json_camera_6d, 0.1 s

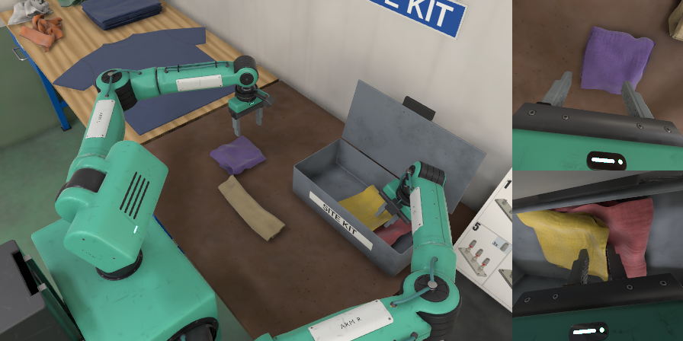R 363 135 1219, -25 55 80, 59 74 -33, 28. L -26 -143 1395, 2 70 72, -79 46 -42, 76. Base. Camera 1012, -2 -70 -71
{"right": {"position": [0.363, 0.135, 1.219], "rotation": [0.771, -0.386, 0.506, 0.587, 0.740, -0.329], "gripper": 0.028}, "left": {"position": [-0.026, -0.143, 1.395], "rotation": [0.617, 0.553, -0.560, -0.787, 0.456, -0.417], "gripper": 0.076}, "base": [0.000, 0.000, 0.000]}

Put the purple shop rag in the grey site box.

{"right": {"position": [0.365, 0.136, 1.216], "rotation": [0.773, -0.386, 0.504, 0.591, 0.727, -0.349], "gripper": 0.028}, "left": {"position": [-0.026, -0.143, 1.395], "rotation": [0.617, 0.553, -0.560, -0.787, 0.456, -0.416], "gripper": 0.076}, "base": [0.000, 0.000, 0.000]}
